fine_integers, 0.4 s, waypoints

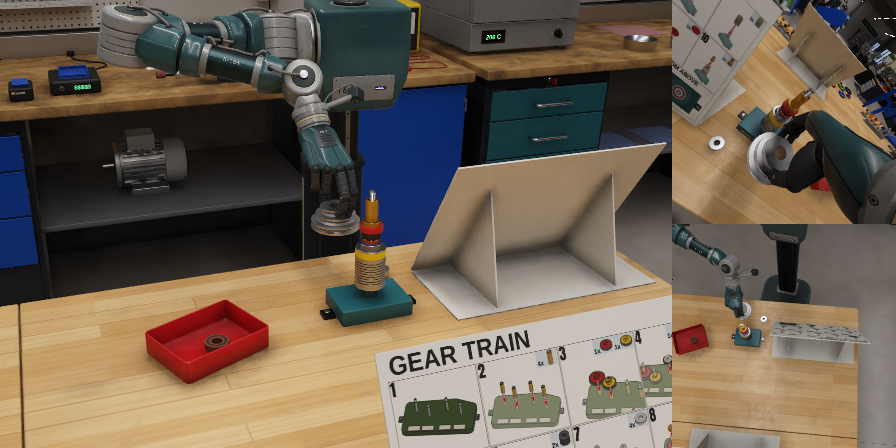R 441 -119 1022, 1 0 -100, 97 25 1, 48, tips 15 15 124, 24 79 125, 6 78 125, -10 42 56, -22 41 51. Base. Camera 1736 -421 1583, -89 21 -41, 22 97 1
44086,-11884,102244,19132,24756,88,4831,1521,1516,12426,2402,7883,12538,572,7813,12494,-1006,4191,5632,-2172,4125,5086,0,0,0

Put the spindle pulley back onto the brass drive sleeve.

47799,-10384,113280,18740,25088,80,3379,1716,4143,11832,2290,6379,12247,636,6530,12184,-1050,4153,5682,-2133,4127,5074,0,8,0
